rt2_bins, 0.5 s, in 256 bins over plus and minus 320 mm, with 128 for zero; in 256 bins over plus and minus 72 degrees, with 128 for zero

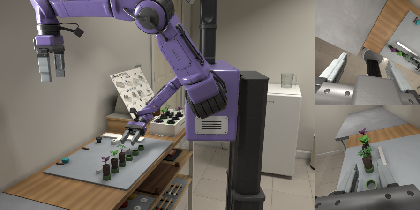R 397 -203 106, 30 88 -37, 95 -33 0, 44. L 544 219 484, 0 0 -100, 0 -100 0, 94. Base. Camera 154 1105 613, 7 -97 -24, -100 -7 -1

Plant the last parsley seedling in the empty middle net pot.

0 129 130 126 127 128 128 136 128 128 128 128 128 128 0 128 128 128
